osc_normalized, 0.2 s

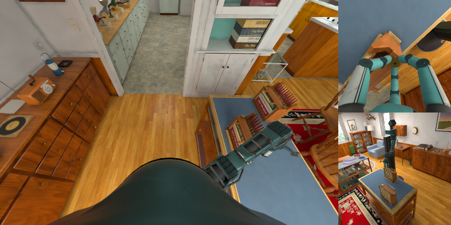R 335 -491 1080, -1 -1 -100, -20 98 -1, 19, tips 0 -17 152, 16 9 152, -15 9 152. Base. Camera 103 1 1726, 59 1 -81, 1 -100 0

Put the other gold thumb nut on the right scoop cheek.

[0.002, -0.008, -0.021, 0.000, 0.000, 0.000, 0.94, 0.000, 0.000, 0.000, 0.000, 0.000, 0.000, 0.000, 0.000, 0.000, 0.000, 0.000, 0.000]
